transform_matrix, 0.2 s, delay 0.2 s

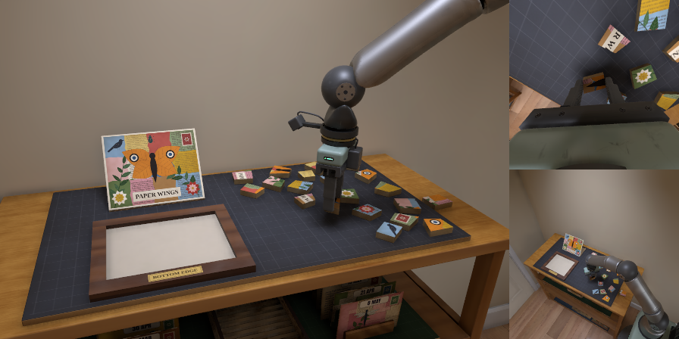R 563 -131 59, 0 0 -100, -68 -73 0, 43. Base. Camera 942 545 449, -28 -87 -40, -95 30 1
matrix: 0.733 -0.680 -0.001 0.563 -0.680 -0.733 0.001 -0.131 -0.001 0.000 -1.000 0.059; gripper: 0.043
base: 0.000 0.000 0.000

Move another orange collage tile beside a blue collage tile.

matrix: 0.993 -0.118 0.001 0.477 -0.118 -0.993 0.000 -0.150 0.001 0.000 -1.000 0.062; gripper: 0.040
